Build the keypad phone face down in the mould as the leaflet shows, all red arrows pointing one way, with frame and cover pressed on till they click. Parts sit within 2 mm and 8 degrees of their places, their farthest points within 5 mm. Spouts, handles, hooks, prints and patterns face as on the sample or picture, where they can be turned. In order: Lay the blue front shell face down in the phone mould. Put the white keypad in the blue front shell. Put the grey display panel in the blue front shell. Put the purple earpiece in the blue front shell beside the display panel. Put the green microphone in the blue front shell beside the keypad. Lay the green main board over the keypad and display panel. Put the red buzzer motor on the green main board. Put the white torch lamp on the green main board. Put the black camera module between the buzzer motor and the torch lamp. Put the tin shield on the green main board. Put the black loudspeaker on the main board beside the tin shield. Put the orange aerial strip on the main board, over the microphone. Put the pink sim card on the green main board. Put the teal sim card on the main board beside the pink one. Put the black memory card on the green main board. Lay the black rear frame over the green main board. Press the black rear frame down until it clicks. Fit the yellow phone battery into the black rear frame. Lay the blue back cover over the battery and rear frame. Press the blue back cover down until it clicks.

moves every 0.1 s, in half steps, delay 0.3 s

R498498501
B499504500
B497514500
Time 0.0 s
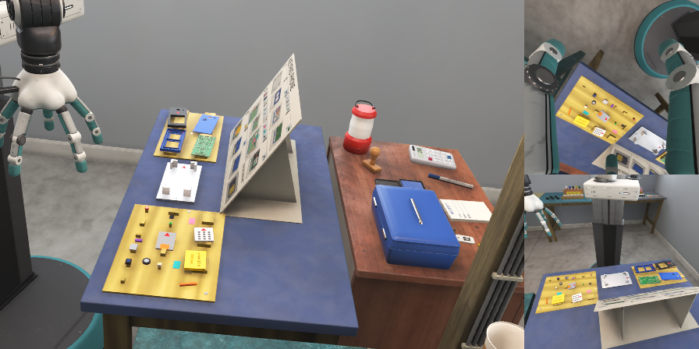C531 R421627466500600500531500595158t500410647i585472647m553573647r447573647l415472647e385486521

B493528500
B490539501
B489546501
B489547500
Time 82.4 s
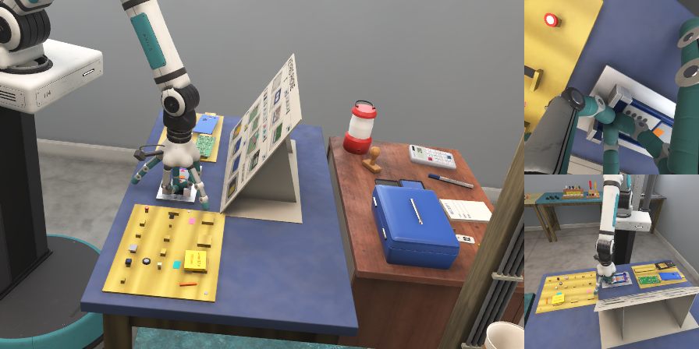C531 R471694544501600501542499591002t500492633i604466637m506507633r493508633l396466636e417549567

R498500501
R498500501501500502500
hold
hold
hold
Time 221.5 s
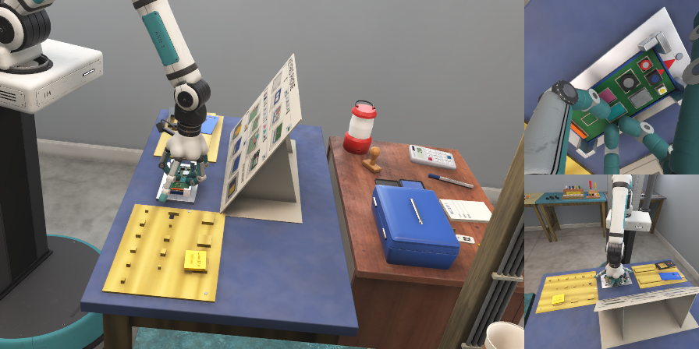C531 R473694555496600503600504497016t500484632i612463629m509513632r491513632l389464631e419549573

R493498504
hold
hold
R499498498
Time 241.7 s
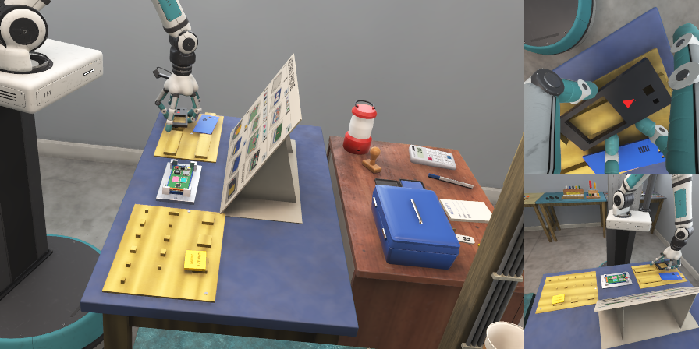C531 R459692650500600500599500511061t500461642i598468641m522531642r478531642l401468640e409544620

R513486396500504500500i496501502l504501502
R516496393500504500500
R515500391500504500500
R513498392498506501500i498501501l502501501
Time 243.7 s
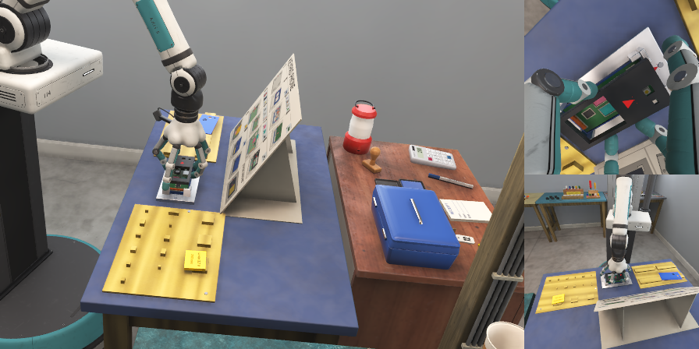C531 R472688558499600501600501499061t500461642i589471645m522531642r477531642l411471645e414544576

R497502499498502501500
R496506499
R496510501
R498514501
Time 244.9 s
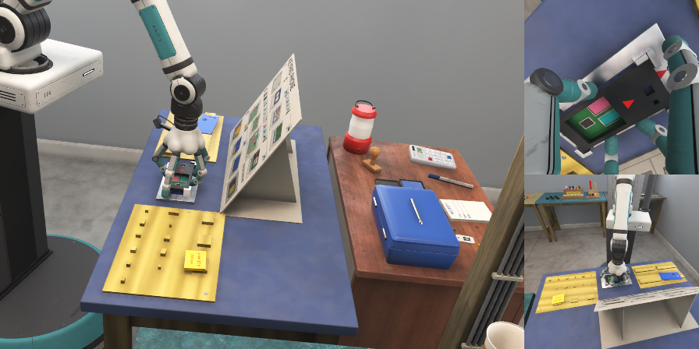C531 R472693558499600500600501498062t500460642i589471645m523531642r477532642l411471645e417547575

Rt500499501m500501501r500500501
Rt500499502m501501502r499501502
Rt500499502m501501502r499501502
Rt500497504m502502504r498502504
Rm501501503
Ri511496494m501501502l489497494
Ri515495491m501501500r500501500l484495490
Rl485495490
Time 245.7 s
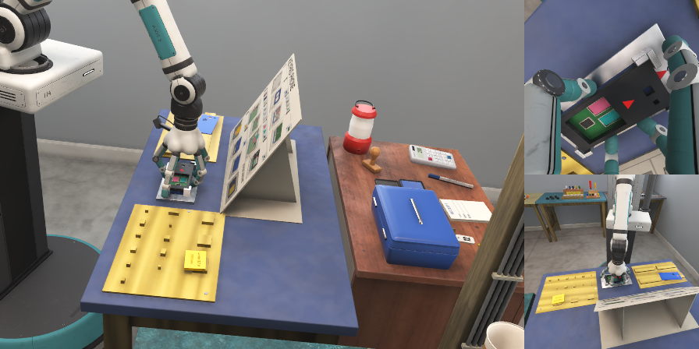C531 R472693558498600500600502498067t500458645i589471645m524533645r475534645l411471645e417547575

Ri509497493l491497493
Ri508497494l493498494
Ri507497494l494498495
R497490499i506498495l495498496
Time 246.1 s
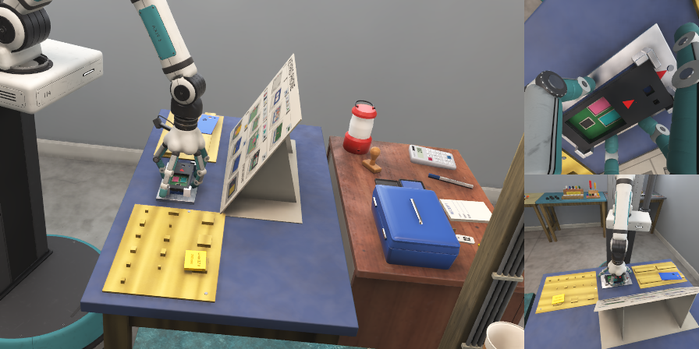C531 R472693558498600500600502498071t500456647i602467638m525535647r475535647l397467637e417547575

R496480499501498497500l496499497
R496476499i504499497
R496480499499498498500i502500498
R497488499i501500499
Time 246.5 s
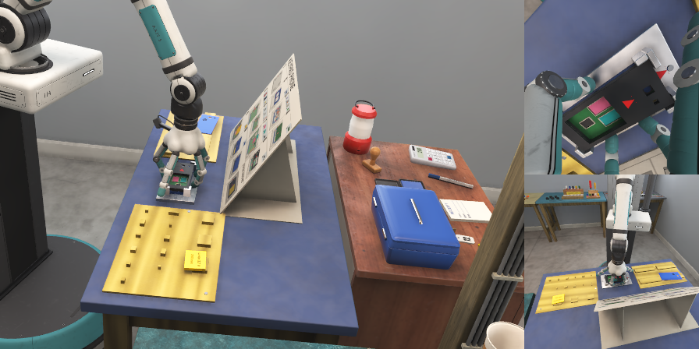C531 R472692558498600500600502498071t500456647i610464632m526535646r475535647l389464631e417546575

R497494499i502500498
Ri503499497
Rt500502498i502499498m499499498r501499498
Rt500505494m497496494r503496494
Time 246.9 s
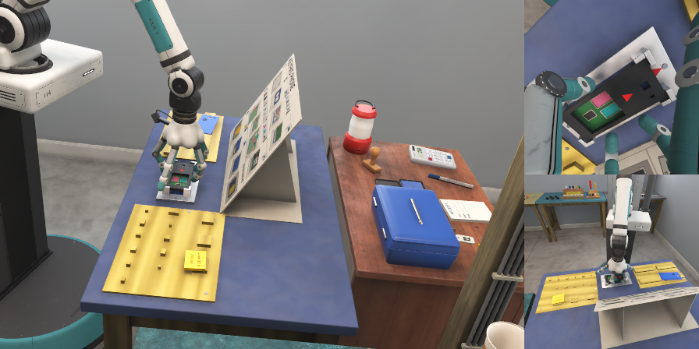C531 R472688558500600500600500499071t500456647i611464631m526535646r475535647l387464629e414544576

Rt500508490m495494490r504493490
Rt500510488m494492489r505492489
Rt500510492m495492492r505492492
Rt500508497i499500500m497496499r503497499l501500501
Rt500495504i501500499m500500499r500501499l500500499
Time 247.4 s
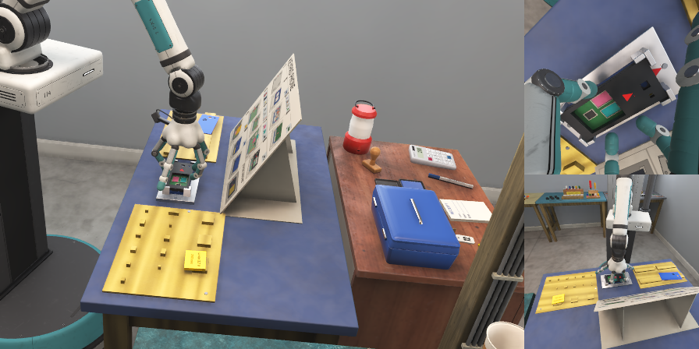C531 R472688558500600500600500499057t500463639i612464630m521530638r479529639l387464629e414544576

Rt500496501m499499499r501499499
Rt500499497l499500499
Rt500505496
Rt500509495i501500499m495493495r505492495l499499499
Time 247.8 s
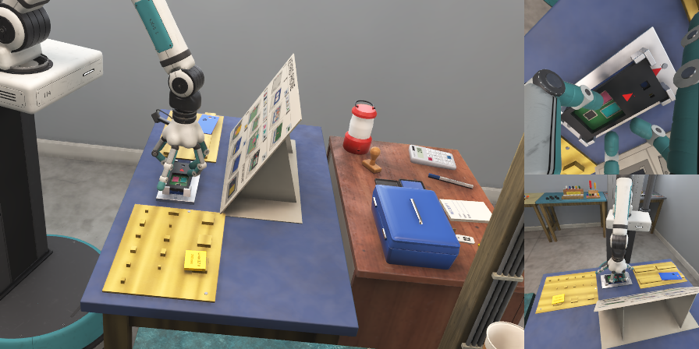C531 R472688558500600500600500499046t500468636i610464632m518525634r482525634l389464631e414544576

Rt500499500i502499498m500499500r501499500l497499497
Rt500497501m499500500r501500500
Rt500498502i503499497m502503502r498503502
R497500499t500501500
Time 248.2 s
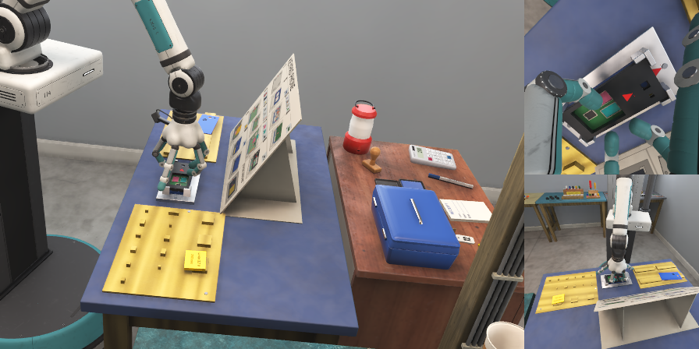C531 R472688558500600500600500499036t500473631i610464632m515521631r485521631l390464632e414544576

R497506499
R497514499
R500516500
R498516501t500499500m501501500r499501500
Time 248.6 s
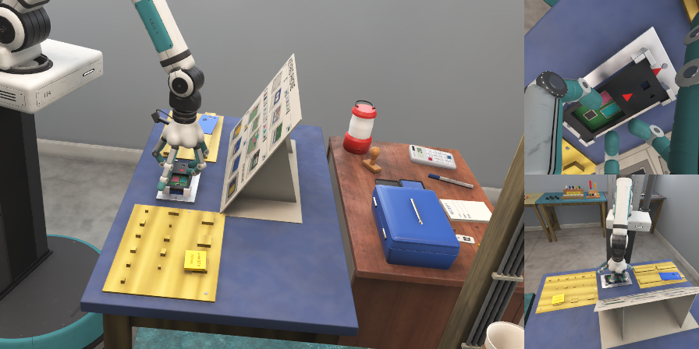C531 R471689558500600500600500499041t500471633i611464631m517523632r484523633l389464631e414544576

R496514499t500498500m501502500r499502500
R496510499
R496510499r499502501
R496514499m501502501
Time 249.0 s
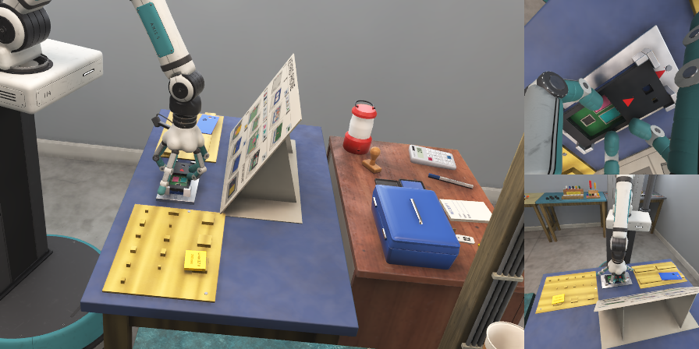C531 R472692558500600500600500499042t500470632i611464631m517524632r483523632l389464631e416546575

R496518499t500499502m501502502r498502502
R494522500
R494524500t500500501i501499499m500500501r500500501l499499498
R494528500t500503500i499500501m498498500r502497500l501500501
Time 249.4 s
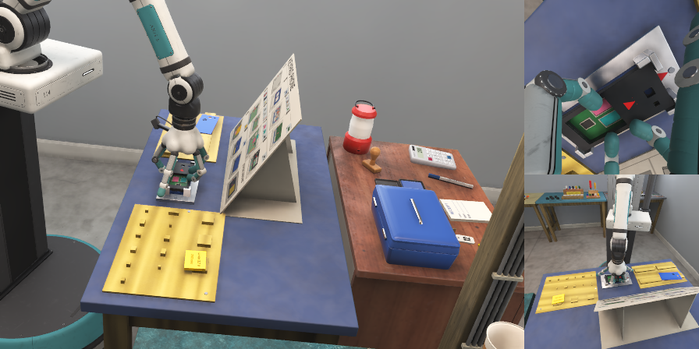C531 R472693558500600500600500499043t500470631i611464631m517524631r483524631l389464631e417546575

Rt500506499i496501504m496495499r503495499l504501503
R492526501t500507499i493502506m496495499r504494499l505502505
Ri493502506l506502505
Rt500501502i494502505m498499502r501499502l506502505
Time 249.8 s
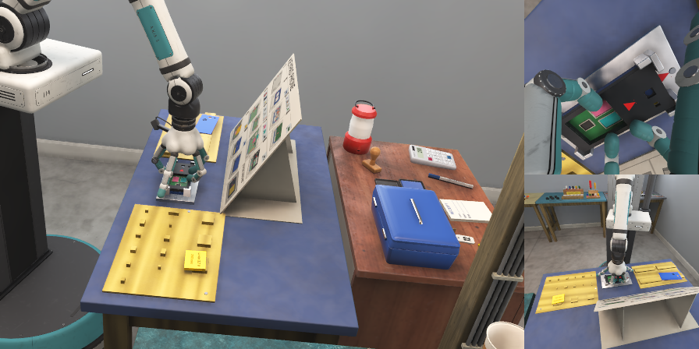C531 R472694558501600500600499499041t500471629i611464631m517523629r483523630l391464633e417547575

R490518501t500499503i495502503m500501503r500501503l505502504
R494504500t500496504i500501500m502502504r498503504l500500499
R497488499t500492506i507498495m504505506r496506506l496499497
R497474499t500490506i510497492m506507506r494508506l489496491
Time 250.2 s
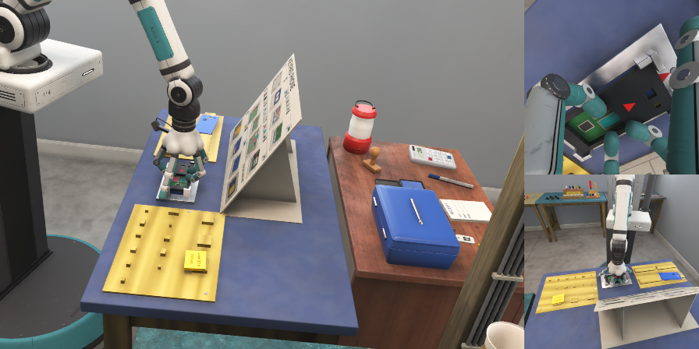C531 R472694558501600500600499499030t500478627i603466638m514519627r486518627l397467638e417547575

R497468499t500492504i509497492m505507504
R496478499m503504502
Rl497499497
R499498498
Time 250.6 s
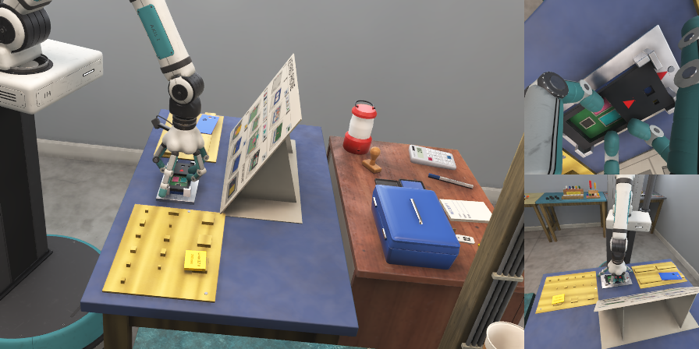C531 R472691558500600500600500499045t500469633i608465633m518524633r482525633l392465633e415545576

hold
Rl497499497
hold
R499496490
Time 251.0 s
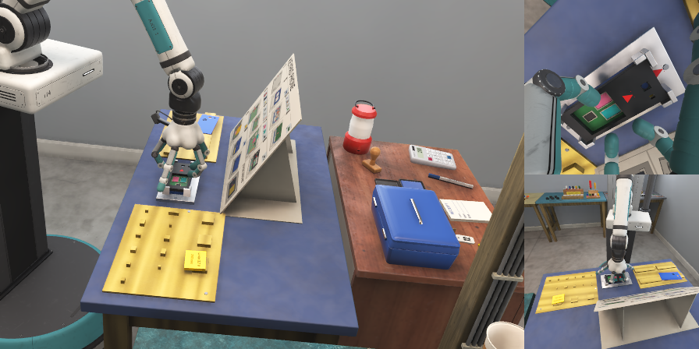C531 R472689558500600500600500499050t500467634i612464629m520527634r481527634l389464631e414544576

R504494473
R510494448
R518496422500498500500
R521498406t500499501m500501501r499501501
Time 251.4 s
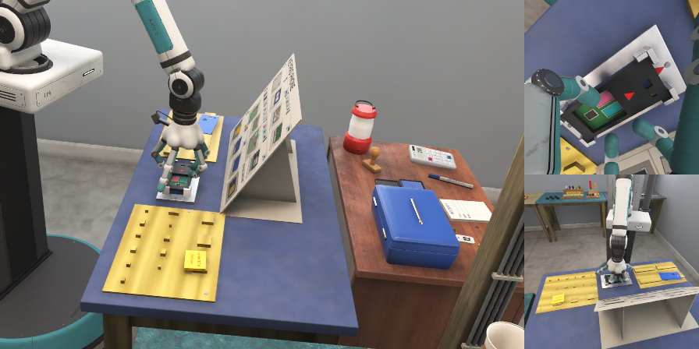C531 R472689557500600500600500499050t500467634i612464629m520527634r481527634l388463630e414544575

R522500399499498498500
R521500395499496498500
R521498395
R524498397500498500500
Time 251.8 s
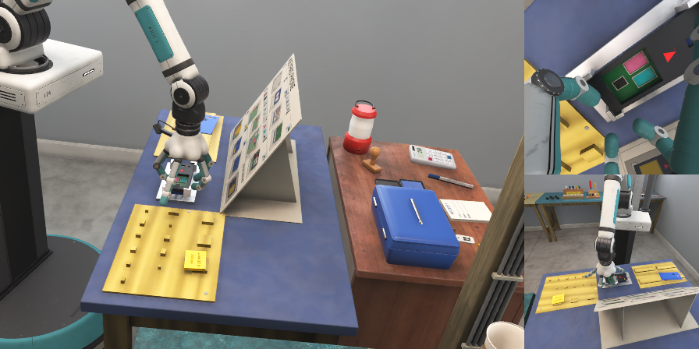C531 R477688537500600500600500501052t500466635i612464629m520528635r480527634l388463630e416549566

R524500397500496500500
R524500397
R524498397497498499500
R522498397497498499500
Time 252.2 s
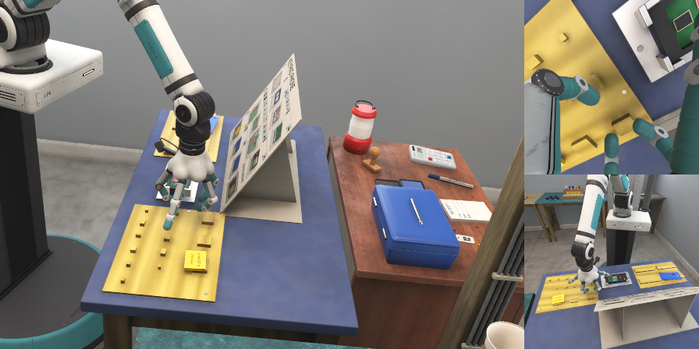C531 R481688517500600501600500503052t500466635i612464629m520528635r480527635l388463630e418555558

R522498397
R521498406499498498500
R519500419
R514502436498498501500
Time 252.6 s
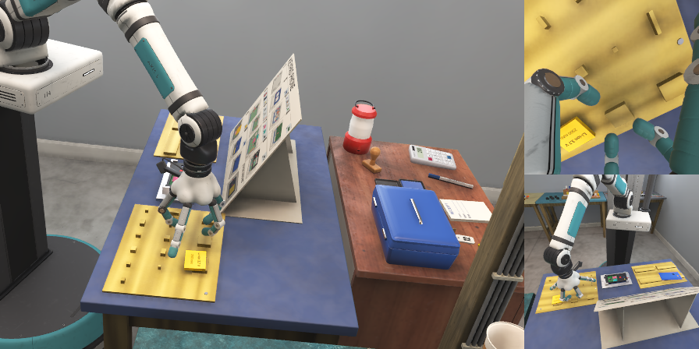C531 R487688492500600501600500505052t500466635i612464629m520528635r480527635l388463630e421568544

R508504457
R505504477
R501502491499500498500
hold
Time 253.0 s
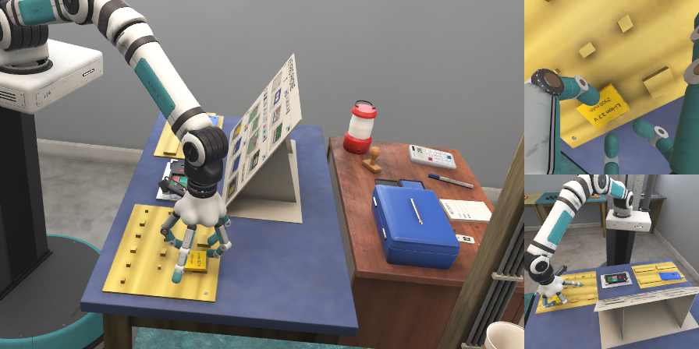C531 R490689478499600501600501506052t500466635i612464629m520528635r480527635l388463630e423578538

hold
R499498503
hold
hold
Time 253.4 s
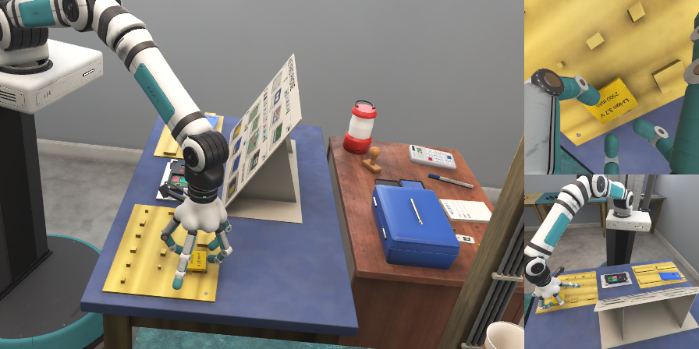C531 R491690476500600500600500506052t500466635i612464629m520528635r480527635l388463630e423581537

R499498503
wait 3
R496510501
R496520501
R496524501
R498520501
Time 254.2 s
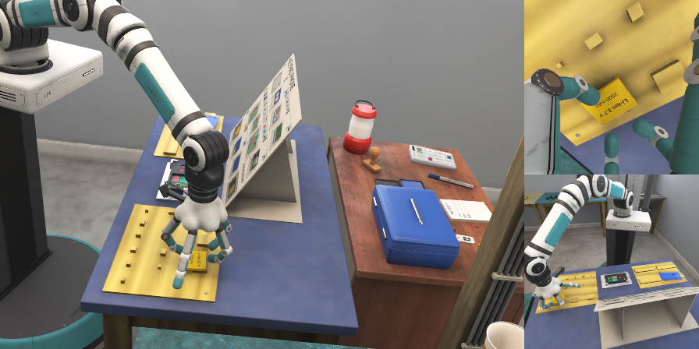C531 R491690476500600500600500506052t500466635i612464629m520528635r480527635l388463630e423581537

R498510501
hold
hold
Rt500505498m498497498r502497498l499500499
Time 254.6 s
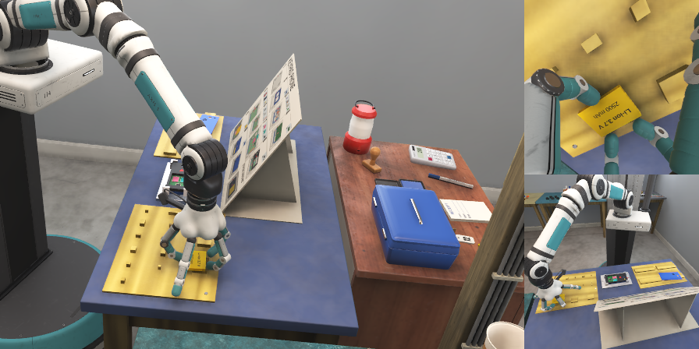C531 R490695476500600500600500506052t500466635i612464629m520528635r480527635l388463630e424583536

Rt500506498m497496498r503496498
hold
Rt500498501m501500500r500501500
Rt500500499i498500502m500499499r500499499l500500499
Ri495501504l502501502
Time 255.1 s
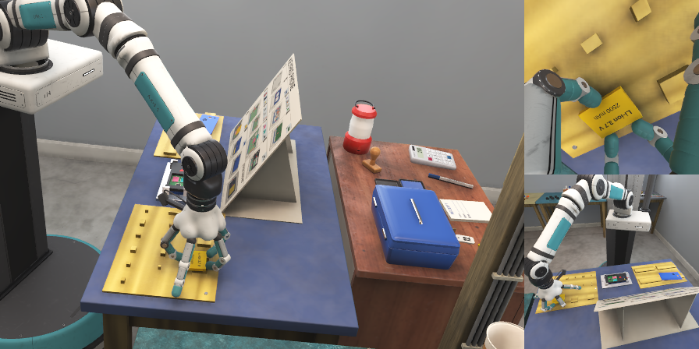C531 R490695476500600500600500506047t500469634i612464629m518526634r481526633l389464631e424583536

Ri494502505r501498499l503501503
Rt500502498i494502505m499498498l502501502
Ri495502504l502501502
Ri495502504r501498499
